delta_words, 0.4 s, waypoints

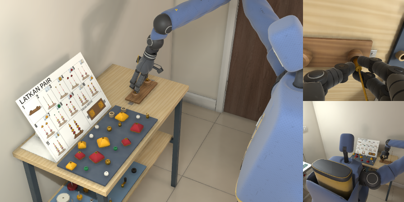R -62 1120 1608, -32 95 1, -42 -14 -90, 0, tips 0 -8 176, 15 17 178, -15 9 177. Base. Camera 1945, 0 60 80, 100 -1 0

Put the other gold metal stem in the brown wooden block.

R down 4 cw 1 open 1t500504498i500496499m500498499 B500500500
